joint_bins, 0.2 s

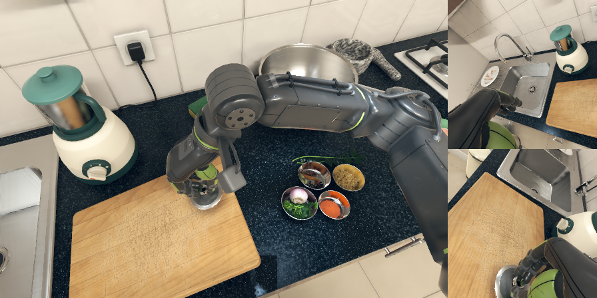R joints 63 68 -47 112 83 -86 8, 434 -305 133, -19 -12 -98, 84 50 -22, 12, tips 15 34 124, 21 62 126, 4 60 125, -13 55 121, -27 57 109. L joints 146 8 -88 87 108 -95 81, 357 -58 428, 0 0 -100, -100 0 0, 96, tips 15 12 123, 21 -106 124, 4 -106 125, -13 -107 122, -28 -104 102. Torso joints 397. Camera 289 -130 573, 28 -51 -82, -89 -45 -3

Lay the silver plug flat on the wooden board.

127 128 128 128 127 129 128 0 128 128 128 128 128 128 128 128 128 128 128 128 128 128 128 128 128 128 128 128 128 128 255 128 128 128 128 128 128 128 128 128 128 128 128 128 128 128 128
